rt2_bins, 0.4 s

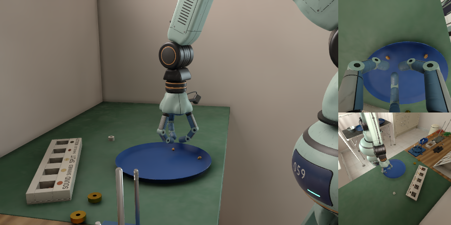R 329 -252 39, 1 0 -100, -5 100 0, 21, tips 0 -21 133, 15 8 133, -15 9 133. Base. Camera 523 631 363, -19 -95 -25, -98 20 0

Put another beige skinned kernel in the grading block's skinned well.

0 127 127 126 128 128 138 225 128 134 128 127 127 129 129 127 129 128 128 128
